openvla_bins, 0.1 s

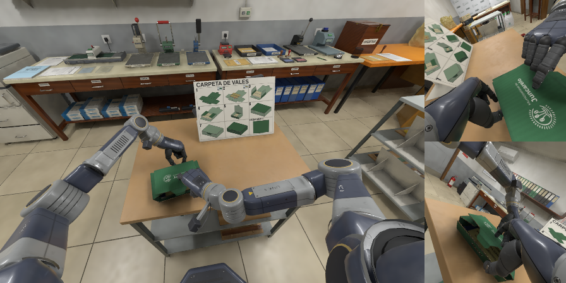R -101 170 593, -35 38 85, -63 -77 9, 40, tips 15 9 124, 15 84 125, 6 44 74, -10 40 66, -22 39 60. L -149 98 689, 9 86 50, -93 25 -26, 10, tips 15 -29 124, 15 -64 125, 7 -44 74, -10 -40 66, -22 -39 60. Base. Camera 585, 0 -71 -70

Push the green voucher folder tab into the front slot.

127 126 128 130 127 129 104 128 128 128 128 128 128 128 128 128 128 128 128 128 128 128 128 128 128 128 128 128 26 128 128 128 128 128 128 128 128 128 128 128 128 128 128 128 128 128 128
